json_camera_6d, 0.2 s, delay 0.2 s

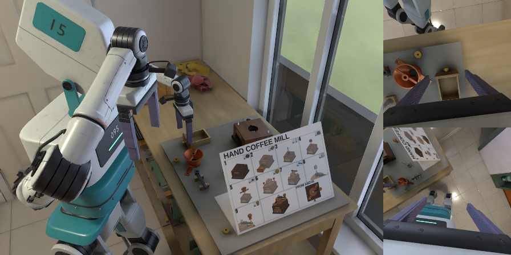R -119 27 840, 4 80 60, -28 58 -76, 128. L -32 26 1507, 5 80 60, -38 -54 75, 112. Base. Camera 1001, -4 -80 -60
{"right": {"position": [-0.119, 0.027, 0.840], "rotation": [0.958, 0.135, -0.251, -0.282, 0.583, -0.762], "gripper": 0.128}, "left": {"position": [-0.032, 0.026, 1.507], "rotation": [-0.922, 0.265, -0.281, -0.384, -0.536, 0.752], "gripper": 0.112}, "base": [0.000, 0.000, 0.000]}

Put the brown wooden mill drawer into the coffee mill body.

{"right": {"position": [-0.119, 0.027, 0.840], "rotation": [0.958, 0.135, -0.251, -0.282, 0.583, -0.762], "gripper": 0.128}, "left": {"position": [-0.031, 0.064, 1.532], "rotation": [-0.922, 0.266, -0.282, -0.384, -0.536, 0.752], "gripper": 0.112}, "base": [0.000, 0.000, 0.000]}
